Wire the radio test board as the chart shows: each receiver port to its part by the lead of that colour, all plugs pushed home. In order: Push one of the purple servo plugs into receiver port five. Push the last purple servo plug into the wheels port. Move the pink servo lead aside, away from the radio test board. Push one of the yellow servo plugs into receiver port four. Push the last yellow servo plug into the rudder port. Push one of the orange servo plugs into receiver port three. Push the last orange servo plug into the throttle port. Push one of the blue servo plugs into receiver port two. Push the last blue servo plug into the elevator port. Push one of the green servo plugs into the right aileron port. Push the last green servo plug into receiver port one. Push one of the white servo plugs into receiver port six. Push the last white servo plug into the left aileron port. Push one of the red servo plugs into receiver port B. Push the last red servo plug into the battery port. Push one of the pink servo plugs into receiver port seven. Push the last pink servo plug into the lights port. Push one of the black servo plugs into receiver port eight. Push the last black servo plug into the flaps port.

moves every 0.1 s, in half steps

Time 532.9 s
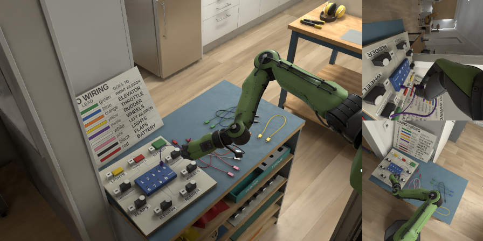C541 R495727463442559556426491433002t518534625i516557625m507545563r489544555e574668511

Re502504502
hold
hold
hold
hold
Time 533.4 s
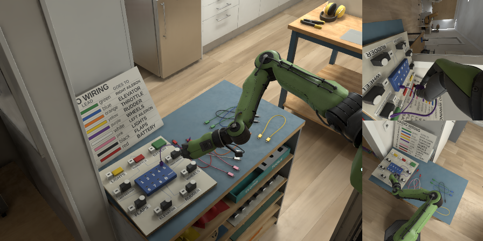C541 R495727463442559556426491433002t517534624i516557625m507545563r489544555e574668511

R506500491500498502500t499513496e524550510
R512502479498496502500e543602512
R516512477498496502500t500514496i502486495e551634502
R510520480502496500500t501513496i502488495
R507532482507498497500t502515496i503486495
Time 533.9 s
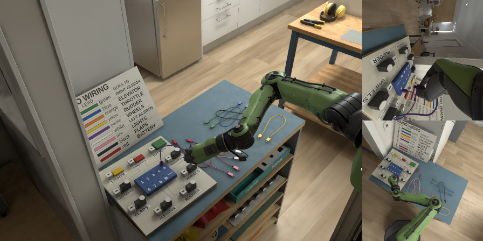C541 R497730460440559554428490431002t515534624i516557625m507545563r489544555e583691511

R501536485511500494500t501513496i502488495
R500542490515502491500t502515495i502486494
R497544494516502489500t501513496i501487495
R495550497517502484500t502513496
R494556501517502482500
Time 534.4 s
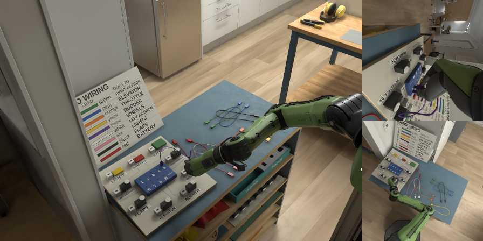C541 R497741458446557562427505432002t515534624i516557625m507545563r489544555e589719498

R488548511513502485500i502488495
R484534521509504492500
R481516526
R484506523502502502500
R490500512
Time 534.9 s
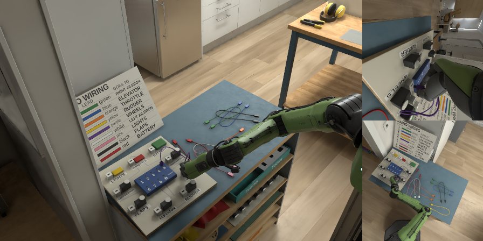C541 R494749463451555568426515435002t516534624i516557624m507545563r489544555e589724493

R497500505500500502500
R500498500
hold
R500500500498500500500
R500504500493498503500
